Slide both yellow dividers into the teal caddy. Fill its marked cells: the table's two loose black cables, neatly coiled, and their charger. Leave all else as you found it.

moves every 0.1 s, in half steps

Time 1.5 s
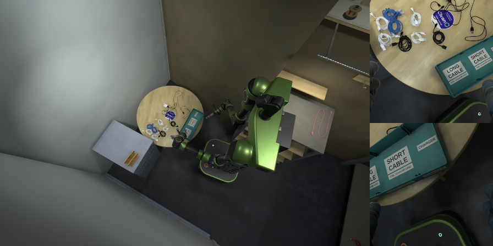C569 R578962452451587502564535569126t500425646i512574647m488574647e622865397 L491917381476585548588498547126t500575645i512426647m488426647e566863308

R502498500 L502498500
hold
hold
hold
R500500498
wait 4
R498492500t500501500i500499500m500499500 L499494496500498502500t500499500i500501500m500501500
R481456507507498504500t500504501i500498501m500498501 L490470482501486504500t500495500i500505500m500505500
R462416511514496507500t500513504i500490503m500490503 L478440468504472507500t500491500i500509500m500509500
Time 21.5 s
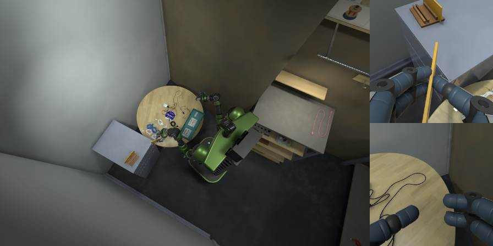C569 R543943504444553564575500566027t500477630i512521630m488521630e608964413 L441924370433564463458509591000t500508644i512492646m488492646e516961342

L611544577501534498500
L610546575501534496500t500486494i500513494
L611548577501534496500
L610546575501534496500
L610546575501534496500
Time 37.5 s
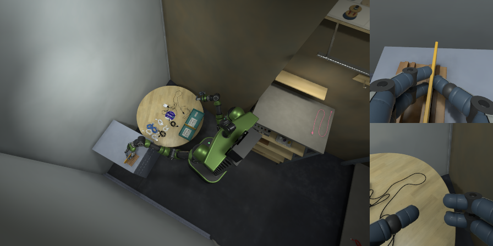C569 R543943504444553564575500566027t500477630i512521630m488521630e608964413 L371936329464561430414506550000t500508645i512493646m488493646e478943338

L502460501
L508442506
L514430517
L528424532
L542424548500502500500
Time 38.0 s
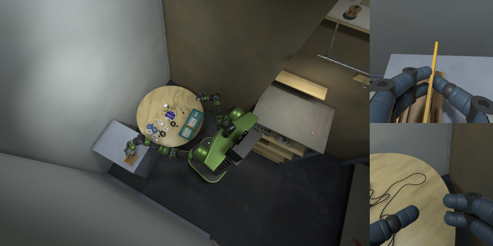C569 R543943504444553564575500566027t500477630i512521630m488521630e609964413 L373925331463561430414506550000t500508645i512493646m488493646e475940340

L566442561500510498500
L584462570500518498500
L602484576500524498500
L610492581500528498500
L614498584499528496500
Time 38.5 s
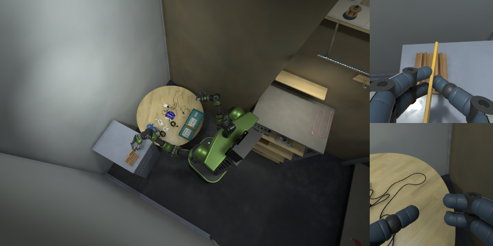C569 R543943504444553564575500566027t500477630i512521630m488521630e609964413 L389917346455561435421506561000t500508645i512493646m488493646e482944346

L616500583501528496500
L616500583501528496500
L616504583501528498500
L614506584501530498500
L614510582501528496500
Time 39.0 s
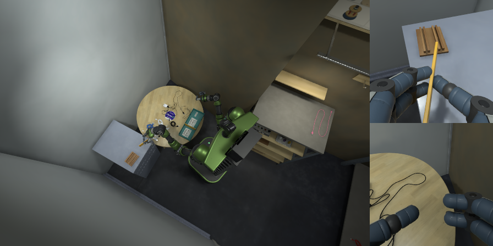C569 R543943504444553564575500566027t500477630i512521630m488521630e608964413 L413918364444562446435507576000t500508645i512493646m488493646e497951350

L612514582501528496500
L612520582499528496500
L612526582500528498500
L612528580501528498500
L611532579501528498500
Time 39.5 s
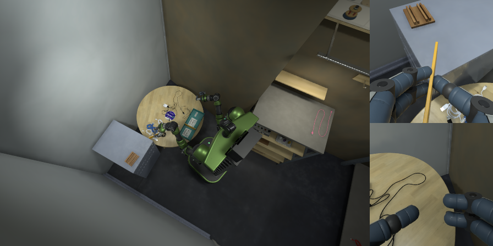C569 R543943504444553564575500566027t500477630i512521630m488521630e608964413 L436922382435563459453508588000t500508645i512493646m488493646e511956352

L609536579501528496500
L609538579501528496500
L609538579501528496500
L609538579501528498500
L609538579501528498500
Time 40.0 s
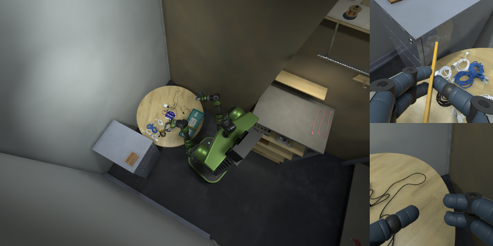C569 R543943504444553564575500566027t500477630i512521630m488521630e608964413 L459930399429565473472509596000t500508645i512493646m488493646e524960349

L607538579501528498500
L607536579501528496500
L607536579501528496500
L609538579501528496500
L609538579501528498500
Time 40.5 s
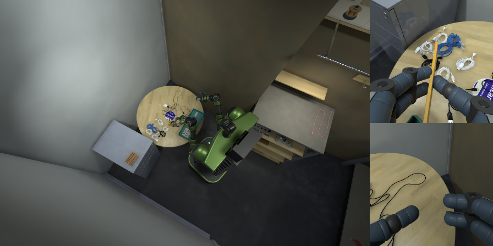C569 R543943504444553564575500566027t500477630i512521630m488521630e608964413 L480937415426566486490509599000t500508645i512493646m488493646e533961347

L609538579501528498500
L607536579501528498500
L607536579501530498500
L607536578501530496500
L607538578501530496500
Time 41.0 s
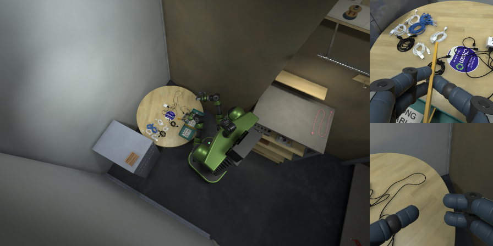C569 R543943504444553564575500566027t500477630i512521630m488521630e608964413 L505946434426567503512509599000t500508645i512493646m488493646e538961348

L607538578501528496500
L607538579501528498500
L607536579501528498500
L605538578501528498500
L592542569501526498500
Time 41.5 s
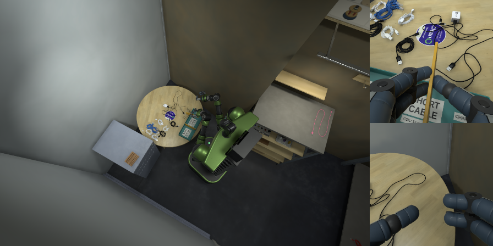C569 R543943504444553564575500566027t500477630i512521630m488521630e608964413 L527954451429568518532508594000t500508645i512493646m488493646e544959353

L574552554501522498500
L547562534
L523568517501508498500
L507552504
hold
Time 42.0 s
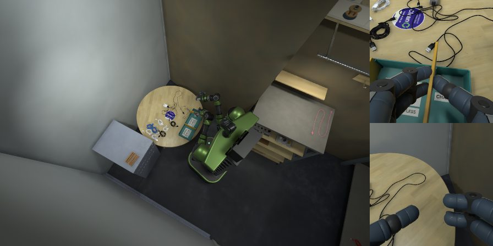C569 R543943504444553564575500566027t500477630i512521630m488521630e608964413 L537966459432569525541508591000t500508645i512493646m488493646e546959352

hold
hold
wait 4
L499498496
hold
hold
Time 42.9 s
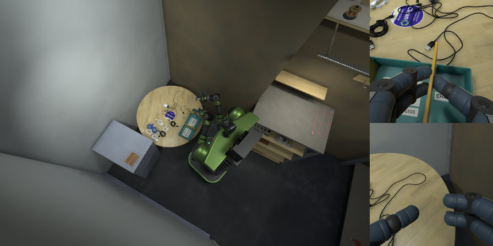C569 R543943504444553564575500566027t500477630i512521630m488521630e608964413 L537967459432569525541507591000t500508645i512493646m488493646e545959352

hold
L500500498
L500504498
L500508498
L500512498
L501512496
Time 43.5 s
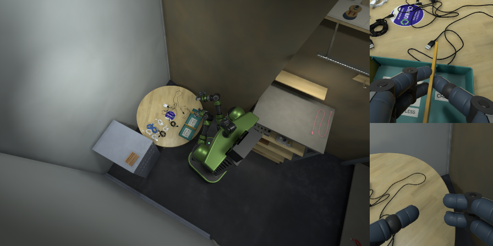C569 R543943504444553564575500566027t500477630i512521630m488521630e608964413 L537968459432569525541507591000t500508645i512493646m488493646e545960351

L501514496500498500500
L501512496
L501512498498500500500
L501512498t500487494i500513494
L500514498
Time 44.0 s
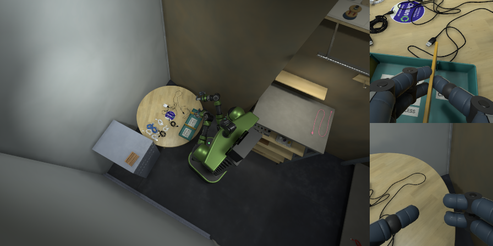C569 R543943504444553564575500566027t500477630i512521630m488521630e608964413 L537972458432569524541508591000t500508645i512493646m488493646e545960350

L500514498
L500514498
L500512498
L500512498500500502500
L498512500503500503500
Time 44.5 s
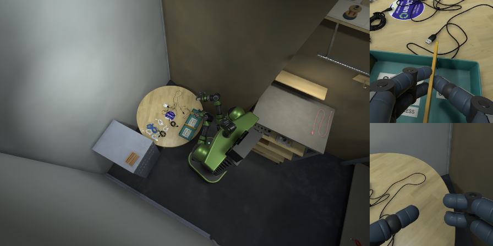C569 R543943504444553564575500566027t500477630i512521630m488521630e608964413 L537975458432569524541508591000t500508645i512493646m488493646e545960350

L498514500504500507500
L500514498506500509500
L501514498506500509500
L501514496506500509500
L503514497506500509500
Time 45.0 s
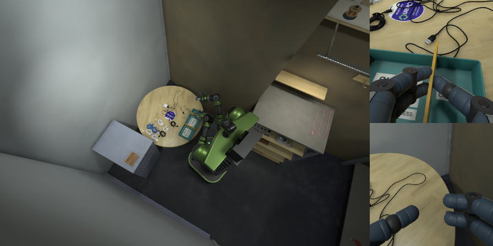C569 R543943504444553564575500566027t500477630i512521630m488521630e608964413 L537978458428564527541508591000t500508645i512493646m488493646e545961348

L503514495504500509500
L503514497
L501514498
L501514498
L501512496
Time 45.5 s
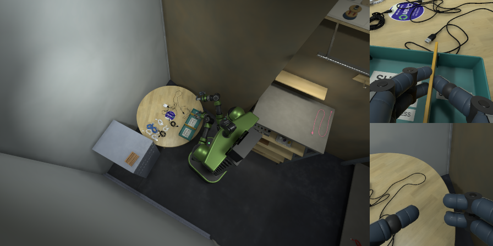C569 R543943504444553564575500566027t500477630i512521630m488521630e608964413 L538981458426561528540508591000t500508645i512493646m488493646e545961346

L501512498
L500514498
L500514498
L500514498
L500512498
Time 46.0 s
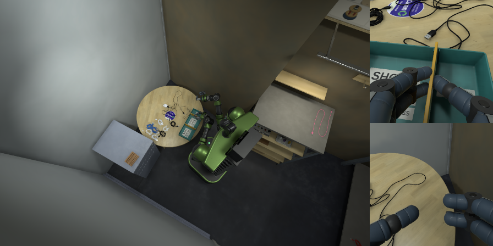C569 R543943504444553564575500566027t500477630i512521630m488521630e608964413 L538984458426561528540508591000t500508645i512493646m488493646e545961346

L500514498
L500512498
hold
hold
hold
L500498498500500500500
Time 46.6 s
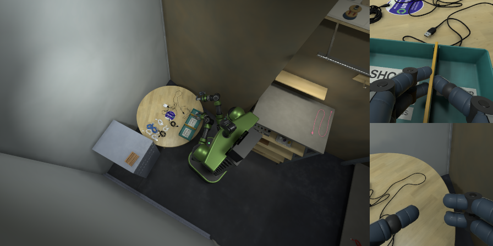C569 R543943504444553564575500566027t500477630i512521630m488521630e608964413 L538985458426561528540507591000t500508645i512493646m488493646e545961345

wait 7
Lt500489495i500511495m500509496
Lt500495498i500505498m500504499
Lt500501500i500499500m500499500
Lt500502500i500498500m500498500
Lt500503500i500497500m500497500
Lt500504500i500496500m500496500
Lt500509500i500491500m500491500
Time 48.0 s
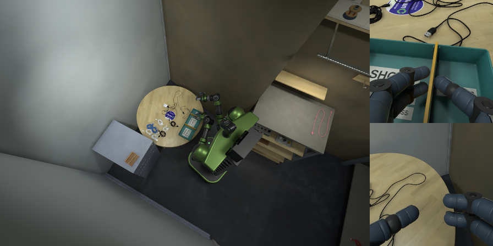C569 R543943504444553564575500566027t500477630i512521630m488521630e608964413 L538986458426561528540508591007t500513645i512489646m488489646e545961345

hold
Li500494500m500494500
hold
hold
L500486498m500499500
L500470498
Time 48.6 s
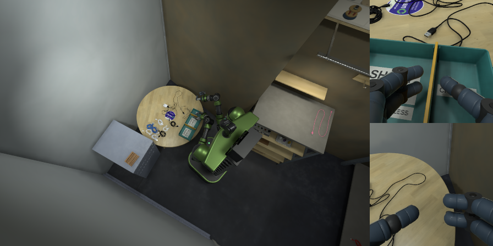C569 R543943504444553564575500566027t500477630i512521630m488521630e608964413 L538985458426561528540508591021t500520645i512481646m488482646e545961345

L500452498
R499498496 L497444497
R483500488492502494500 L470448476
R461502476480504484500 L433454452502504500500
R441504467470506478500 L401460429502506501500
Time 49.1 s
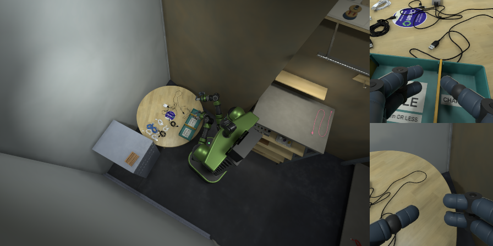C569 R541944502446557562576501565027t500477630i512521630m488521630e607964415 L534975455426561528541507591022t500520645i512481646m488481646e543962343

R434508462465508475500 L387462420504508501500
R433514460465508475500 L384462417505508503500
R433520460465506473500 L384464417505508503500
R433528460465506473500 L384464417503508503500
R434536462465506473500 L384462418503508503500
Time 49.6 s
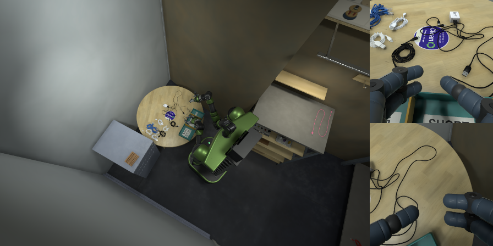C569 R529947495460578549579502562027t500477630i512521630m488521630e597961424 L512969440427560534546505589022t500520645i512481646m488481646e536965323

R434546462465508475500 L384462418502506501500
R434554462465508475500 L384462418504506501500
R434562462465506475500 L384464418505506503500
R434570462465506475500 L384464418505508503500
R434578462465506475500 L384464418503508503500
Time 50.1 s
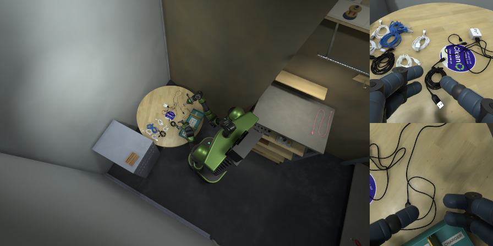C569 R514960486480595526583502556027t500477630i512521630m488521630e587957429 L485960422429558541552503586022t500520645i512481646m488481646e540965310

R434586462465508475500 L384462418503508503500
R432592465465508475500 L384462418503508503500
R434594464465508475500 L384462418505508503500
R450572473475504483500 L384462418505506503500
R474540484486502491500 L384464418503506503500
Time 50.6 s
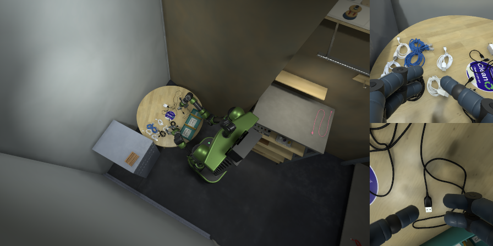C569 R500979479499600502586500551027t500477630i512521630m488521630e577952432 L460953405431556547557501582022t500520645i512481646m488481646e543965314

L384464418502506501500
L384464418502508501500
L384462418502508501500
L387464420503506503500
L415472438502504501500
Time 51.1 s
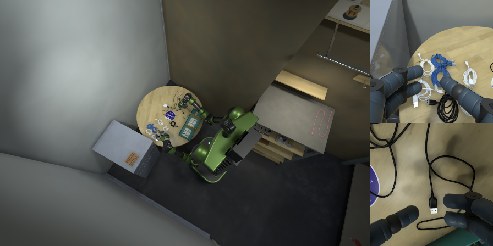C569 R499981478500600500586500551027t500477630i512521630m488521630e576952433 L436945389434554552562500578022t500520645i512481646m488481646e529965323

L452484464
hold
hold
hold
hold
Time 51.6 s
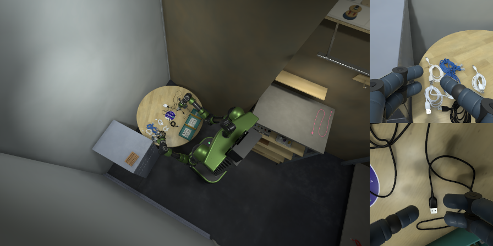C569 R499981478500600500586500551027t500477630i512521630m488521630e576952433 L430943384434553553563500578022t500520645i512481646m488481646e523964324

L502498500
L502498501
hold
L502500501
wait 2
L502498500
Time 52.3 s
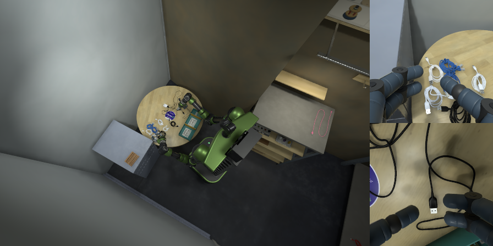C569 R499981478500600500586500551027t500477630i512521630m488521630e576952433 L430944385434553553562500578022t500520645i512481646m488481646e524964324

hold
R502506500t500501500i500499500m500499500
R502526500500502500500t500504498i500498499m500498499 L502498500
R500544500500504500500t500501499i500499500m500499500
R500556500500506500500t500507496i500495498m500495498
R500554498t500500501i500500501m500500501
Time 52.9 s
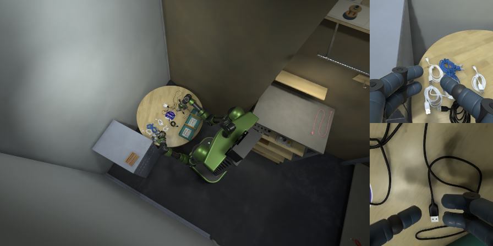C569 R499988478500600500587500549019t500482627i512518629m488518629e577953432 L430943385434553553562500578022t500520645i512481646m488481646e524964324

R500546498500504500500t500506498i500496499m500496499
R500538500t500499501i500500501m500500501
R502530500t500498502
R502522500
R502512500
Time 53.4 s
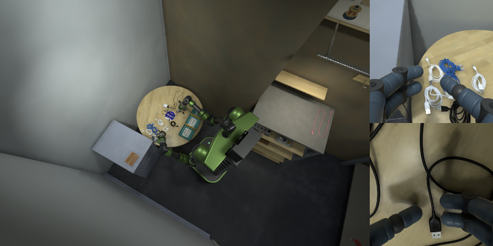C569 R499996478500600500588500548020t500481629i512518630m488518630e578954430 L430944385434553553562500578022t500520645i512481646m488481646e524964324

R500504500
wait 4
R502498500
hold
hold
R502498500
hold
R502500500
R502502500
hold
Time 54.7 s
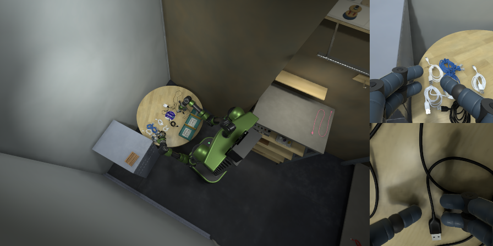C569 R499996478500600500588500548020t500480630i512518630m488518630e579954430 L430944385434553553562500578022t500520645i512481646m488481646e524964324

R500502500
R500502500t500505500i500495500m500495500
hold
Rt500505500i500495500m500495500
Rt500505500i500495500m500495500
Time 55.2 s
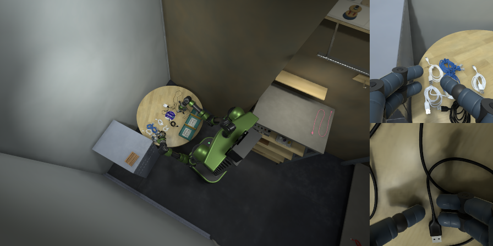C569 R499997478500600500588500548013t500484630i512514630m488514630e579954430 L430944385434553553562500578022t500520645i512481646m488481646e524964324

Rt500505500i500495500m500495500
Rt500505500i500495500m500495500
Rt500505500i500495500m500495500
R502500500t500505500i500495500m500495500
Rt500502499i500499500m500499500
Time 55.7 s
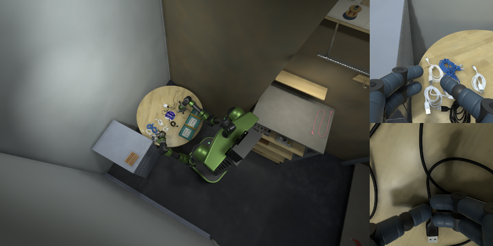C569 R499997478500600500588500548000t500492630i512507631m488507631e579954430 L430944385434553553562500578022t500520645i512481646m488481646e524964324

Rt500504498i500498499m500497499
Rt500504497i500497498
hold
hold
Ri500498499m500498499
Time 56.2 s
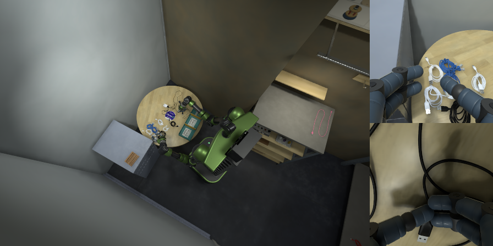C569 R499997478500600500588500548000t500494629i512505630m488506630e579954430 L430944385434553553562500578022t500520645i512481646m488481646e524964324

Rt500502499
hold
R501492498
R501486498
R500480500
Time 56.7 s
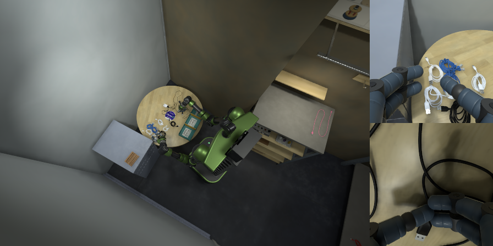C569 R499996478500600500588500548000t500494629i512505630m488505630e579954430 L430944385434553553562500578022t500520645i512481646m488481646e524964324

R500476500
R500468500
R502460500
R502448500
R502446500
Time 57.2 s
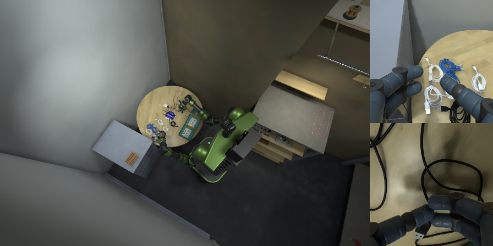C569 R499989478500600500588500548000t500494629i512505630m488505630e578953431 L430944385434553553562500578022t500520645i512481646m488481646e524964324

R502460500
Rt500502499
Rm500498499
Rt500503499
hold
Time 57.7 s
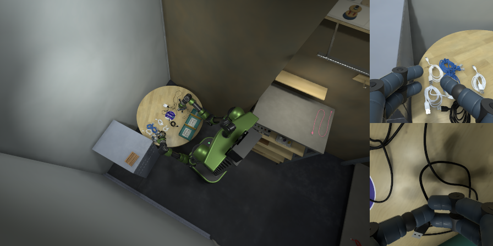C569 R499984478500600500588500548000t500495629i512505630m488505630e577953432 L430944385434553553562500578022t500520645i512481646m488481646e524964324

Ri500498499
R501476498491504504500t500502499i500498500 L496498507495502512500
R501448496478508509500 L486496518487504524500
R501422496464514513500 L478496528482506535500
R503414495458516514500i500498499 L476494530479506540500
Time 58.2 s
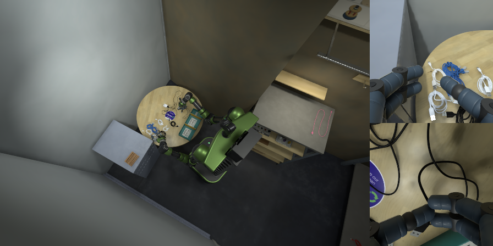C569 R499978477496599490589508545000t500495629i512505631m488505630e577951434 L428943387430549551563511577022t500520645i512481646m488481646e523964324

R503416495454516515500 L479492532479508542500
R503418493454516515500t500503498i500497498m500497498 L481490533477508542500
R503424493454516515500t500504498 L485490532477510542500
R503430493456516514500t500504497m500496498 L487490534477510540500
R504438493457516516500t500505497i500496498 L492488535477512540500
